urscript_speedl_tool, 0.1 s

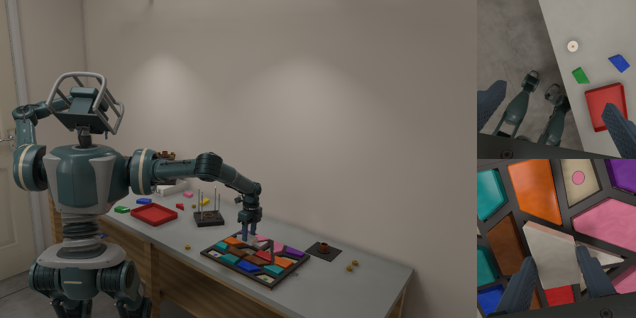R 71 697 1353, -2 100 1, 61 1 79, 46. L -710 389 1743, 0 100 0, 93 0 36, 110. Base. Camera 764, 1 26 97, 100 -4 0

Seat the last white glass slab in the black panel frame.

speedl(in_tool([-0.009, -0.026, 0.064, 0.00, 0.00, 0.00]), a=5) # right
rq_move(170) # right
speedl(in_tool([0.000, 0.000, 0.000, 0.00, 0.00, 0.00]), a=5) # left
rq_move(0) # left
set_base([0.000, 0.000, 0.00])
